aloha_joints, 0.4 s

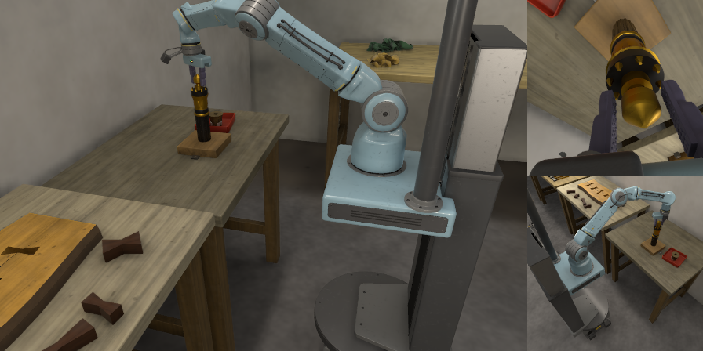R joints -7 53 -46 62 8 94 58, 680 -146 1028, 0 1 -100, -87 49 1, 40. Torso joints 520. Base. Camera 68 1087 1419, 26 -83 -49, -96 -28 -3
[-0.119, 0.917, -0.798, 1.087, 0.134, 1.639, 1.006, 0.56, 0.520, 0.000, 0.000, 0.000]

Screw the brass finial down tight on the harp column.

[-0.056, 0.850, -0.555, 1.100, -0.031, 1.560, 0.219, 0.56, 0.520, 0.000, 0.000, 0.000]
